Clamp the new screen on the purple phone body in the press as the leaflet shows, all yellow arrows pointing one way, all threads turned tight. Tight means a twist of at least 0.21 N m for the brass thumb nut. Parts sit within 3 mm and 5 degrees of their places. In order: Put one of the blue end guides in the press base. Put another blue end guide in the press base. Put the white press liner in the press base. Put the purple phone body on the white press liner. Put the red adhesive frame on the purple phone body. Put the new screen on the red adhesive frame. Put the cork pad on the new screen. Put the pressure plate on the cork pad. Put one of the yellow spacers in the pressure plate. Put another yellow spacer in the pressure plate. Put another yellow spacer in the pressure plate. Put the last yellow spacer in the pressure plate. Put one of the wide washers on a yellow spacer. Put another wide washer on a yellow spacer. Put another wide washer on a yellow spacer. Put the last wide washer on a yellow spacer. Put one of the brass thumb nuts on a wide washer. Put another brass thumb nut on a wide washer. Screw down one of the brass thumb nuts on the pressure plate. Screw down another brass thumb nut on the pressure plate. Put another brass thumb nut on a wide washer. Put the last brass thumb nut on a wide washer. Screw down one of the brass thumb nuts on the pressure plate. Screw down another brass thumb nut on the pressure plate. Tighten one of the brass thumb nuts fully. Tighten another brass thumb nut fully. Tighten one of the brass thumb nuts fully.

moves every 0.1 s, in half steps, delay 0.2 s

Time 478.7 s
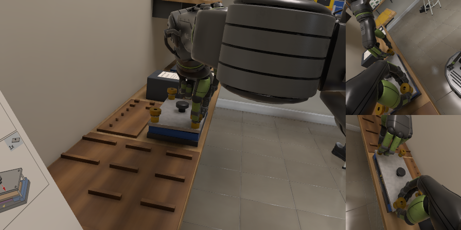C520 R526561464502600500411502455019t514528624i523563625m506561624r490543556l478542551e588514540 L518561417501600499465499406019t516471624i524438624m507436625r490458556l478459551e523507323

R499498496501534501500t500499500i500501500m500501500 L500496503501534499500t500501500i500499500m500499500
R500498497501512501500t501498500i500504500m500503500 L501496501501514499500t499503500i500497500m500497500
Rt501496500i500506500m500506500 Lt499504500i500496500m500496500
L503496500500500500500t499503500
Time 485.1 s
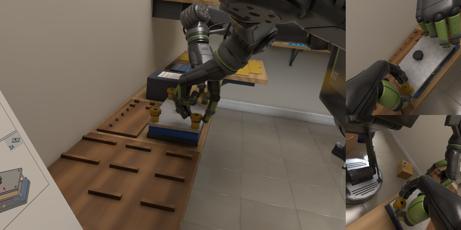C520 R526561463501600500541500409032t515523625i524570625m506570625r490541566l478540559e572521531 L517561417502600500592498461032t515477624i524430625m506429625r490460566l478461559e522490334

R503496497501426501500t500506500i500491500m500495500e451486455 L504496499499426501500t500498500i500505500m500505500
R503498497501462501500 L506498497497462500500t500499500m500505500e498500540
R503498500501486501500t500502500i500496500m500495500 L503498497499486499500t500501500i500505500m500505500
Rm500498500 L501498499t500499500i499500500m500501500
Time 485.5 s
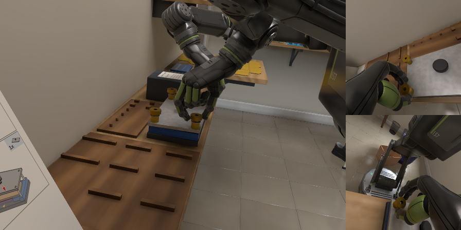C520 R526561463500600500588500452025t515526625i524565625m506567625r490541566l479539560e558519520 L517561417500600500597500524027t515475624i524434625m506433625r490460566l478461559e519489354

R501500499t501507498i499498499m500499499r500500499l500500499 Lt500493499i500502499m500502499r500500499
Rt501513497i499495499m500497499r500500497l500500497 Lt501488498i499504499m500504498r500500497l501500498
Rt501514496i499494498m500496498l501500497 Lt501485496i499506498m499506497
Rr500500497 Lr500500497l501499497
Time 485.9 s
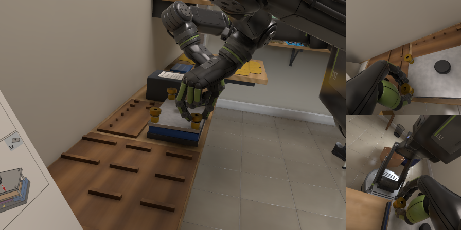C520 R526561463500600500589500455022t515527625i523564625m506564625r490541566l479539559e557518519 L517561417501600500596499527023t515474624i523436625m506436625r490460565l478461559e519488356

Ri499493499m500495499r500500497l501501497 Lt501488497i500504499m500506498r500500497
Ri499494499 Lt500491498i500503500m500505499l500500498
Rr500500497l500500498 Lr500500497l500500498
Rm499496498r500500497l500500498 Ll500500498
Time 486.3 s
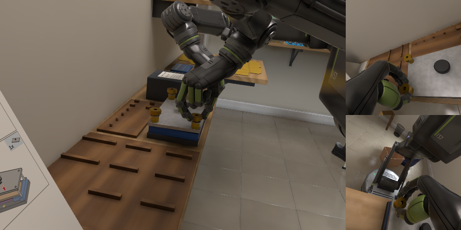C520 R526561463500600500589500455021t515528624i523564625m507564625r490540562l479540556e557518519 L517561417501600500596499527020t515472624i523438625m506436625r490460561l479460556e519488356

L500498497500498500500r500499497l500499498
Rr500501497l500501498
Rt500510498i500495498m500497499l500501498 Lr499499498l500499498
Lt501489497i500503499r499499498l500499498
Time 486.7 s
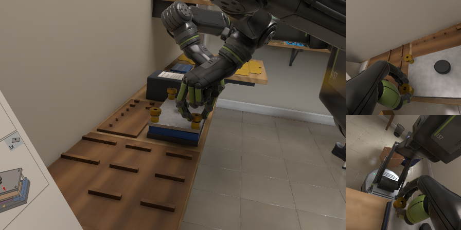C520 R526561463500600500589500455021t515528624i523563626m506563625r490540559l479540553e557518519 L517560417501600500596499528020t515473624i523438625m506437625r491459558l479459553e519488356

Rr500501499l500501499 Lt501488497i499504499
Lt501487497m500506498r500499499
Lt501486496i499505498r500498499
Rr499501499
Lt501487497i500504499
hold
Lt501486497i499504499
Lt500489497i499503499m500504498
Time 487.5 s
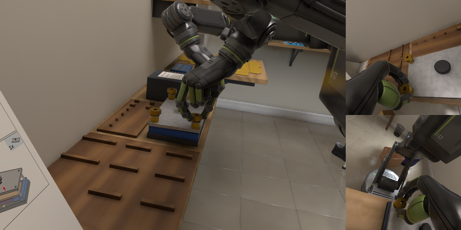C520 R526561463500600500589500455021t515528624i524563625m506564625r490542556l478541551e557518519 L517561417501600500596499528020t515473624i523439625m506437625r490457556l478458551e519488356

hold
Lt501488497m500505498
Lt501486496i499505498m500506498
hold
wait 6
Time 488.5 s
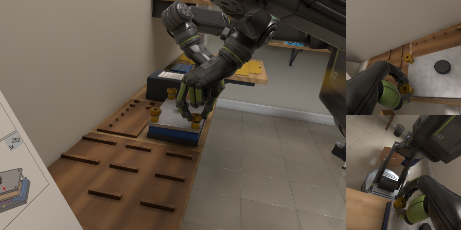C520 R526561463500600500589500455021t515528624i524563625m506564625r490542556l478541551e557518519 L517561417501600500596499528020t515473624i523439625m507437625r490457556l478458551e519488356

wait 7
R503498497500506500500 L501498499500506500500
R503498497500520500500 L501498499500516500500
R501498496500552500500 L500498497500550500500t501488497i500503499m499505498
R501498496501584499500e552500547 L500498497501584499500t500487497i500504499e510498418
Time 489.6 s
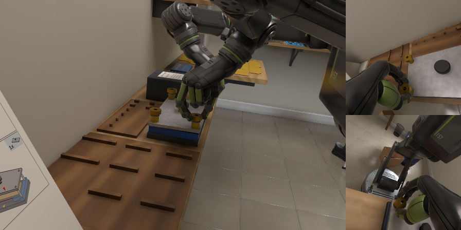C520 R526561463500600500588500453021t515528624i524563625m506564625r490542556l478541551e558518519 L517561418501600499597499526020t515473624i523439625m507437625r490457556l478458551e519488356

R500498497501604499500 L501498499503604500500t500488497i500503499
R500498497500610500500 L501498499503612500500t499487496i499504499
R500498497500602500500t503511497i498495499e576492551 L500498497501604501500t499486496m500505498e527514403
R499498499500590500500 L500498497501592501500e529494430
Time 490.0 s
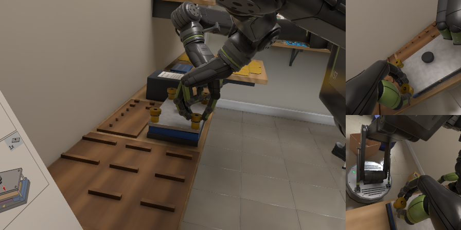C520 R526561463501600501550500413020t513528624i524563625m506564625r490542556l478541551e567518528 L517561418502600499596498472020t516473624i524439624m506438625r490457556l478458551e521489341

R499498499500582500500 L500498497501584499500
R499498499500572500500 L499498499501574499500t498487497e515496470
R499498499500566500500 L499498499503566500500
R499498499501564501500 L499498499503564500500
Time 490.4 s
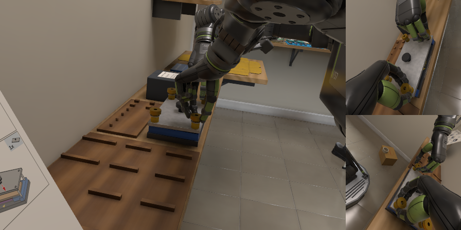C520 R526561463501600500483501402020t513528624i524563625m506564625r490542556l478541551e582516537 L518561418501600498555498416019t517472624i523438625m506437625r490457556l478458551e526489325

R499498499501566501500 L500498500503566500500e491550489
R499498499501568499500 L499498501501568499500e483586492
R499500499501572499500t503511497 L500498500503572497500e480598506
R499500499501578499500t504514497i499494498r500501500e484522493 L500498500503578497500t497487496e478598526
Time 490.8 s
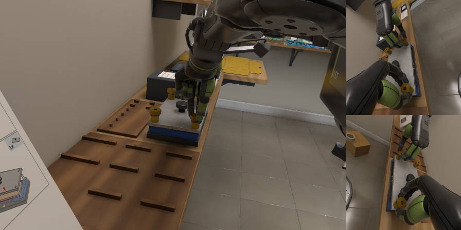C520 R526561463501600500438500421021t514528624i524563625m506563625r490542556l478541551e589514540 L518561418500600499509499400019t516472624i523438625m506437625r490457556l478458551e526494322

R500500500501588499500t504515496i499494498m500497499e464534485 L500498500501590499500
R499500501500586500500t502509498i499496499m500498499 L500498500501586499500t498492498i500503499m500503499
R499498499501556501500t500501500i500499500m500499500r500499500 L501496501501556499500t500499500i500501500m500501500
R499498499503524500500t500498500i500502500m500502500 L501496501501524499500t500502500i500498500m500499500
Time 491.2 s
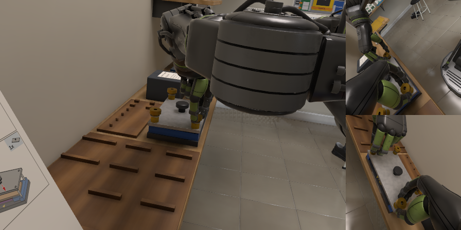C520 R526561463502600499405502468020t514527624i524562625m506563625r490543556l478541551e586517538 L518561417501600499452499412019t516471624i523438625m506437625r490457556l478458551e521512327

R500498500503502500500t501497500i500505500m500504500 L501498501500502500500t500504500i500496500m500496500
R501500499501476499500t501497499i500506500m500506500 L501498501500476500500t499505500i500495500m500495500
R503500497500440497500m500504500 L501498499500440500500m500496500
R504498499500418500500e546488519 L501498499499418501500t499501500m500497500r500501502l500501501e523470444
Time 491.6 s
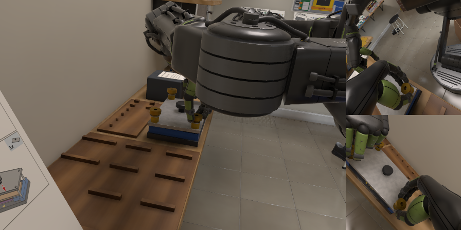C520 R526561463501600499400500492026t513524625i524564625m506565624r490542556l478541551e581518536 L518561418501600499432500426024t517474624i524435625m506435625r490457556l478458551e519514332

R503496500499418501500t500499500 L503496500500418500500i500498500r500504503l500500503e522436457
R501496499499424501500t501501500i500502500m500501500r500499504l501498502 L503496500501426501500t499499500r500501505l500501504e521414473
R501498499497428500500t501501501m500501501l501498505 L500498497501430501500r500501504e518424487
R501500499497432500500m500501501r500497504l501498505 L500498497500432500500t499500500i500499500r500500506l501502505
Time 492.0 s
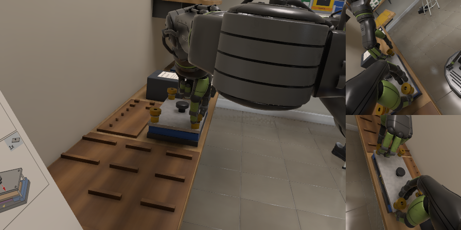C520 R526561463501600500417501444032t513522624i524568625m506568624r490542556l478541551e588517539 L518561418501600499478499403031t516477624i524431625m506430625r490458557l478459552e523507323

R501498499499434501500r500499505l500499503 L501498499500434500500r500501505l501502503e507454507
R501498499499434501500t501501500m500501500r500500504l500500502 L501498499500434500500r500500504l501501503
R501498499500432500500r500501503l500500502e463504484 L501498499500430500500r500500502
R503498497500424500500r500500502 L500498500500424500500l500500501
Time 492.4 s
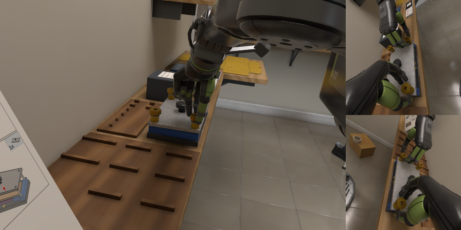C520 R526561463501600500455500410032t514523625i524570625m506570625r490539562l479539556e587517539 L517561418501600499528499404032t515477624i524430625m506430625r490460564l479461558e526493322

R503498497500416500500r500500502l500500502 L500498500500416500500e481492551
R503500500500406500500e434508461 L500498500500406500500
R503498500499394501500 L501496499499394501500
R503496500499390501500 L501496499499388501500e476488614
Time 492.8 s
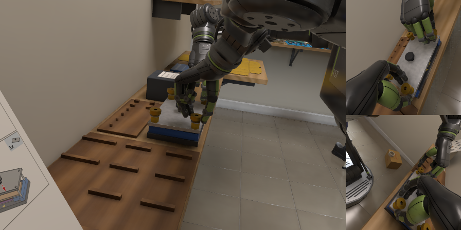C520 R526561463501600500510500401032t515523624i524570625m506570625r490540565l478539558e576519534 L517561418502600499575498434032t515477624i524430625m506430625r490460566l479461559e524491329

R504500499500394500500t500501500m500499500e428496439 L501500499499392501500t500499500m500501500
R504498499501420501500t500505500i500491500m500495500 L501496499499418501500t500495500i500504500m500505500
R501496499501456501500 L504496499497456500500
R501498499501482501500t500505500i500496500m500495500 L506500497499482499500t500499500i500504500m500505500
